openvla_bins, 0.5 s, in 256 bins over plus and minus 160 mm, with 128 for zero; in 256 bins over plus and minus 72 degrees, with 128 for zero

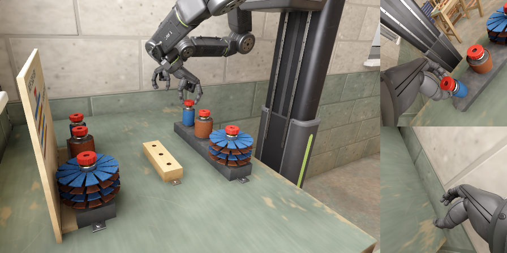R -123 -168 1018, -6 91 40, -87 -25 43, 41, tips 12 12 104, 20 66 105, 5 66 105, -8 34 56, -18 33 50. L -2 -87 807, -4 92 39, -97 6 -24, 28, tips 10 -18 104, 20 -59 105, 5 -58 105, -9 -36 47, -18 -35 43. Base. Camera 358, 4 -92 -39

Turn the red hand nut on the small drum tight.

128 128 128 128 128 128 129 128 128 128 128 128 128 128 128 128 128 128 128 128 128 128 127 128 127 131 37 90 119 128 134 128 128 123 128 128 123 129 128 128 128 128 128 128 128 128 128
